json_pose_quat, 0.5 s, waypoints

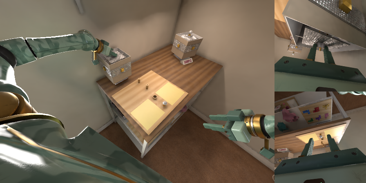R 424 -145 167, 18 55 -81, -94 33 1, 46. L 571 476 221, 73 -7 -68, 10 100 1, 25. Base. Camera 124 38 572, 55 32 -77, 50 -87 0
{"right": {"position": [0.424, -0.145, 0.167], "rotation": [0.246, -0.551, 0.777, 0.180], "gripper": 0.046}, "left": {"position": [0.571, 0.476, 0.221], "rotation": [0.399, 0.045, 0.916, -0.016], "gripper": 0.025}, "base": [0.000, 0.000, 0.000]}

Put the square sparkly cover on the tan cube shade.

{"left": {"position": [0.570, 0.475, 0.220], "rotation": [0.395, 0.044, 0.917, -0.018], "gripper": 0.049}}
